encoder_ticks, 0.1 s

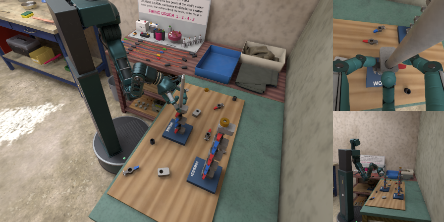R joints 95 40 114 56 -105 108, 161 -535 207, 18 -65 -73, -98 -10 -16, 48, tips 0 -37 146, 33 19 153, 19 -11 99. Torso joints 546. Base. Camera -241 -1007 842, 39 56 -73, 83 -56 2
3124,2508,3348,2689,858,3282,48,0,-37,146,33,19,153,19,-11,99,546,0,0,2048

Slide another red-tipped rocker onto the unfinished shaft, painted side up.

3124,2508,3348,2689,858,3282,47,0,-36,146,34,20,153,19,-10,99,546,0,0,2048
